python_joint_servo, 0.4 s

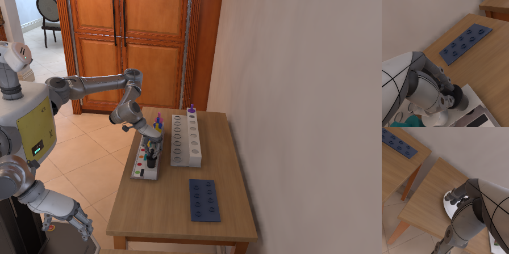R joints -15 89 38 130 -96 79 -144, 407 -388 226, 0 0 -100, 100 0 0, 104, tips 9 -10 133, 25 112 135, 7 113 135, -11 113 131. L joints 72 60 -76 138 44 -83 96, 559 126 126, 0 -4 -100, -100 3 0, 6, tips 16 -37 134, 27 -60 136, 7 -58 135, -11 -46 60. Torso joints 702. Base. Camera 728 -884 908, 0 86 -52, 99 6 10
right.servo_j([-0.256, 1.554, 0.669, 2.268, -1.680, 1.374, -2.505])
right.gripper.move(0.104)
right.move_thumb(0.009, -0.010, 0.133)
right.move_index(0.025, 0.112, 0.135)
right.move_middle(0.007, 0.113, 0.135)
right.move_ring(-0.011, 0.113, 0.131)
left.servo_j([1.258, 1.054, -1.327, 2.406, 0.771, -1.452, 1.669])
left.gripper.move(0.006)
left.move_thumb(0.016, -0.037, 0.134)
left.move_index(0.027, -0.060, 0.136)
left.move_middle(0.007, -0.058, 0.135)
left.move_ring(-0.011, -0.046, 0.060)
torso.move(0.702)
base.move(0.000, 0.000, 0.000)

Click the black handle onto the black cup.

right.servo_j([-0.256, 1.555, 0.668, 2.268, -1.680, 1.373, -2.505])
left.servo_j([1.241, 1.046, -1.336, 2.399, 0.745, -1.448, 1.671])
left.gripper.move(0.000)
left.move_thumb(0.017, -0.051, 0.130)
left.move_index(0.024, -0.052, 0.132)
left.move_middle(0.006, -0.052, 0.132)
left.move_ring(-0.011, -0.046, 0.061)
